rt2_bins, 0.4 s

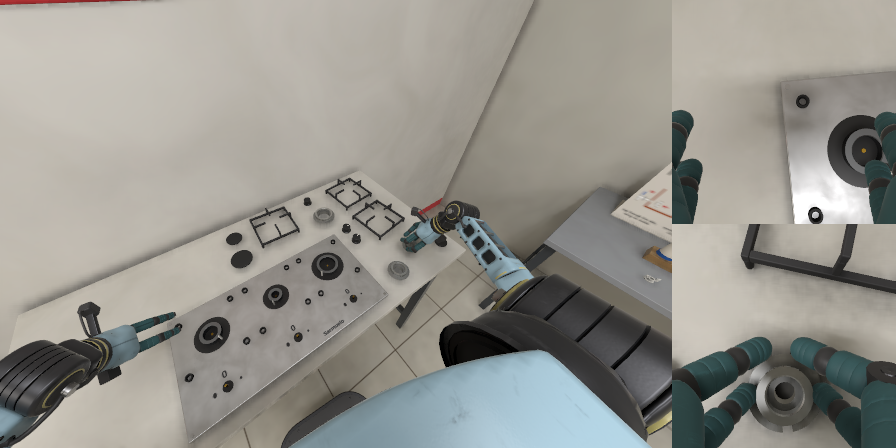R 433 -510 36, 43 21 -88, 44 -90 0, 11, tips 19 -15 129, 19 12 127, -19 27 131, -19 -26 132. L 460 269 135, 50 0 -87, 0 -100 0, 112, tips 19 66 131, 19 -66 131, -19 -66 131, -19 66 131. Base. Camera 122 -39 670, 59 -33 -74, -48 -87 0

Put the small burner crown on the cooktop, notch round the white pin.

0 128 129 139 128 128 127 235 128 128 128 128 129 129 128 128 128 128 128 128 128 128 128 128 128 128 0 128 128 128 128 128 128 128 128 128 128 128 128 128 128 128
